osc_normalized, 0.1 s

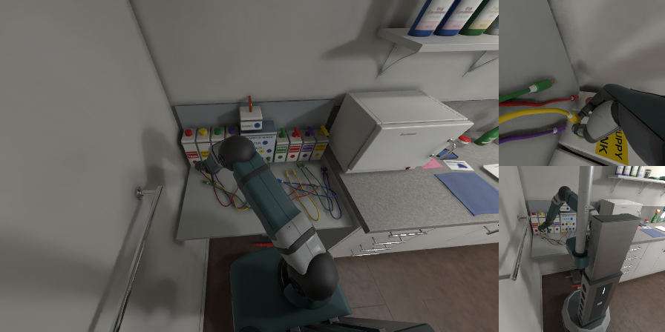R 696 300 903, 61 -26 -75, 36 93 -3, 1, tips 14 36 123, 16 59 124, 7 45 63. Base. Head -10 49. Camera 17 160 1661, 64 -11 -76, -17 -99 0

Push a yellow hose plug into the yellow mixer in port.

[-0.052, 0.010, 0.021, -0.001, 0.000, 0.015, 1.00, 0.000, 0.000, 0.000, 0.000, 0.000, 0.000, 0.000, 0.000, 0.000, 0.000, 0.000, 0.000, 0.000, 0.000]
